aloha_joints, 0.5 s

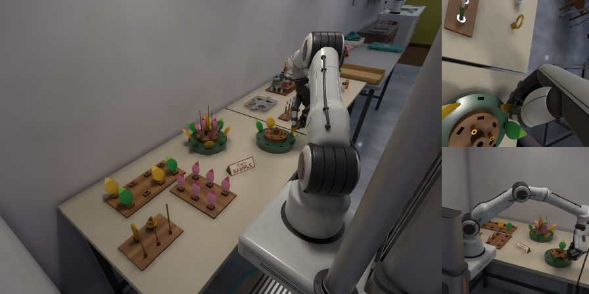R joints 58 49 66 -44 93 34, 361 -534 96, -4 58 -81, -52 -71 -48, 0, tips 22 57 177, 33 77 177, 9 75 179, -14 61 79, -31 59 72. Torso joints 551. Base. Camera -41 508 698, 53 -62 -57, -76 -65 -1
[1.012, 0.864, 1.151, -0.766, 1.625, 0.589, 0.00, 0.022, 0.057, 0.177, 0.033, 0.077, 0.177, 0.009, 0.075, 0.179, -0.014, 0.061, 0.079, -0.031, 0.059, 0.072, 0.551, 0.000, 0.000, 0.000]

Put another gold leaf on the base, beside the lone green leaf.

[1.013, 0.867, 1.171, -0.757, 1.596, 0.607, 0.00, 0.022, 0.070, 0.173, 0.032, 0.072, 0.175, 0.008, 0.068, 0.175, -0.015, 0.060, 0.079, -0.030, 0.059, 0.073, 0.551, 0.000, 0.000, 0.000]
